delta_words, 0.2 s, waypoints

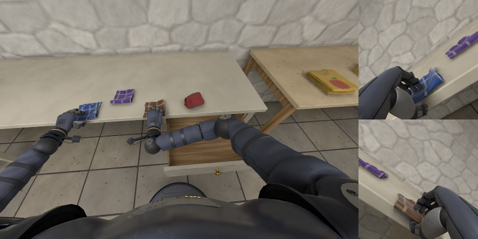R -146 545 411, -6 71 71, -7 -71 70, 26, tips 15 27 124, 21 67 125, 4 67 125, -13 68 122, -28 70 109. L -534 543 384, -5 80 60, 7 60 -79, 34, tips 15 -23 124, 21 -71 126, 4 -71 125, -13 -72 122, -28 -74 109. Base. Head -5 55. Camera 1353, 0 82 57, 100 0 0

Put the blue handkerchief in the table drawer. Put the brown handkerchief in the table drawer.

R down 4 away 1 tipnear 3 open 1t500499500i500500500m500500500r500501500l500501500 L down 4 away 1 tipnear 3 open 1t500501500i500499500m500501500r500500500l500500500 B500500500
